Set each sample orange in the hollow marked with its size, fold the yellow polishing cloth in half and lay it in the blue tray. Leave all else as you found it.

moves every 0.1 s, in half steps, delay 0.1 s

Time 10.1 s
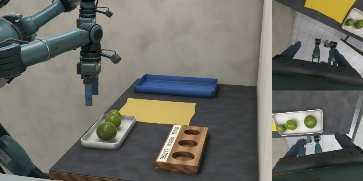C516 R465609601500600500492500400110e414564547 L450587706499600500492500400110e421545773

hold
B504499506
B516495521
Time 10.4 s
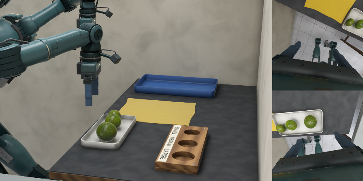C516 R465609601500600500492500400110e414564547 L450587706499600500492500400110e421545773

B530491539
B541489552
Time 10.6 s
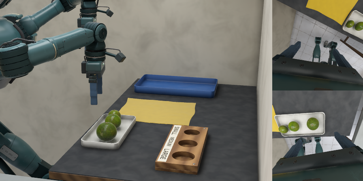C516 R471609604500600500496500400110e419564548 L452587708500600500496500400110e421545774

B545488556
B542489553
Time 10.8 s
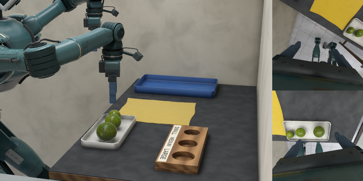C516 R485609611500600500504500400110e436564550 L458587713499600500505500400110e420545775

B531492541
B518495524
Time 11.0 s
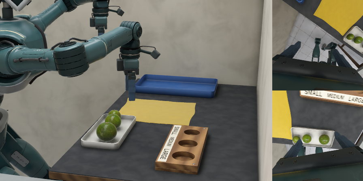C516 R495609616500600499510500401110e455564554 L462588716499600500511500401110e420545777

hold
hold
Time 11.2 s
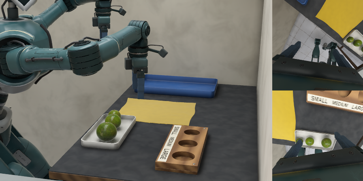C516 R502609621499600499515499401110e465564557 L464588719499600500515500401110e420545778

hold
hold
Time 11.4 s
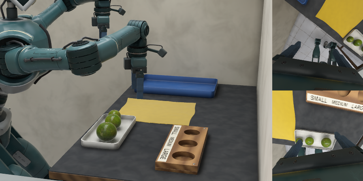C516 R501609620500600499515499401110e464564556 L464587719499600500515500401110e420545778

hold
hold
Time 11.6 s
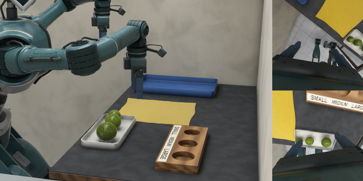C516 R501609621500600499515499401110e464564556 L464587719499600500515500401110e420545778

hold
R491508513503492502460
R481516528507484504460
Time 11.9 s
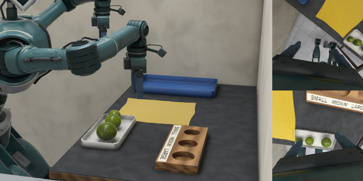C516 R501609621500600499515500401110e464564556 L464587719499600500515500401110e420545778

R475522541510478507460
R470526550513474509466
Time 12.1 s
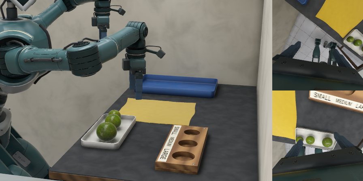C516 R499611624498600502520502402101e465565557 L464587719499600500515500401110e420545778

R468528553513470509500
R468528553514470507500
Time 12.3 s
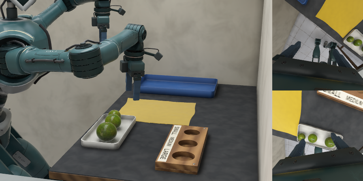C516 R496614629495600506530508405083e466567559 L464587719499600500515500401110e420545778

R468528553514472507500
R467528550514472507500
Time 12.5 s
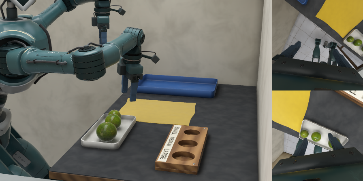C516 R493617635491599511540513409067e467569561 L464587719499600500515500401110e420545778

R467528550516472505500
R470526550517474504500
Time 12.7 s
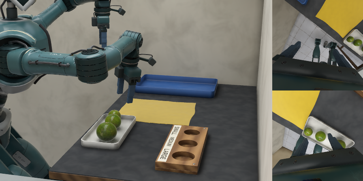C516 R489620640487598515549519415067e469572563 L464587719499600500515500401110e420545778

R476520540514478504500e508514513
R484514528511484502500
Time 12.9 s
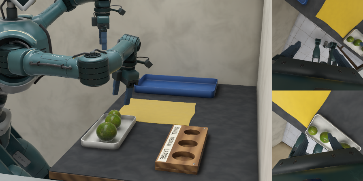C516 R486623646484597519557525422067e470575565 L464587719499600500515500401110e420545778

R491506513
R497502505
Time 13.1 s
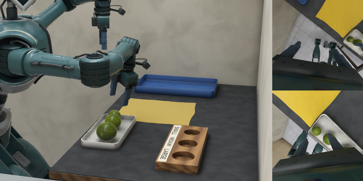C516 R484624649481596522562529427067e471575566 L464587719499600500515500401110e420545778

hold
hold
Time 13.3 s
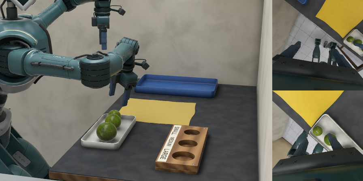C516 R483625650481596522562529427067e471576566 L464587719499600500515500401110e420545778

R494528506
R488556514
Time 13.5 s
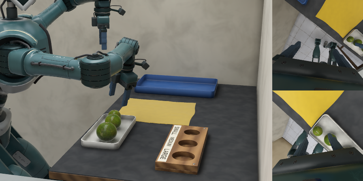C516 R483625650482596522562529427067e471576566 L464587719499600500515500401110e420545778

R486564517
R488558514
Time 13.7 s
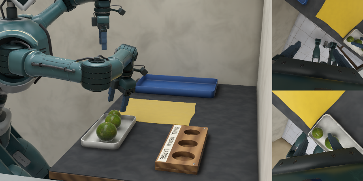C516 R482631651481596522562529427067e471579567 L464587719499600500515500401110e420545778

R490552512
R491544511500500500473
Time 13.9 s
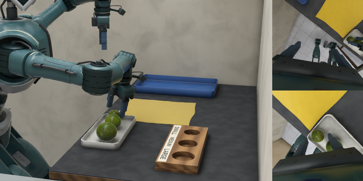C516 R481639653481596522562529427067e472582568 L464587719499600500515500401110e420545778

R494526506
R499510502
